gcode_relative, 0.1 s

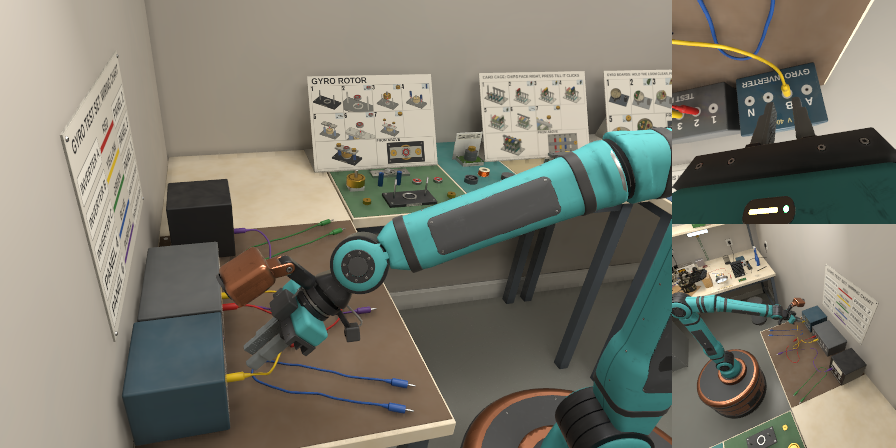R 726 48 91, 72 18 -68, -25 97 0, 23. Base. Camera 638 604 663, -4 -86 -51, -100 3 4

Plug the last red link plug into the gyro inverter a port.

G91 G1 X-4.5 Y-13.6 Z-0.9 A0.0 B0.1 C2.7 S23.0
